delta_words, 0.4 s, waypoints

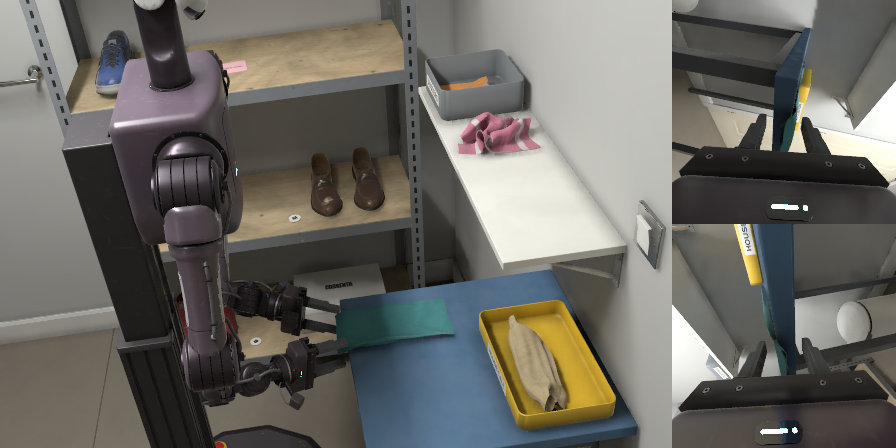R -101 1213 1252, 88 16 45, -17 98 -2, 51. L -116 1214 1367, 96 16 -23, 17 -98 3, 50. Base. Camera 1207, -5 57 82, 100 9 0

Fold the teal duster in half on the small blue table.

R right 6 up 4 away 4 tipaway 0 close 7 L right 8 up 2 near 2 tipaway 1 close 6 B500499500
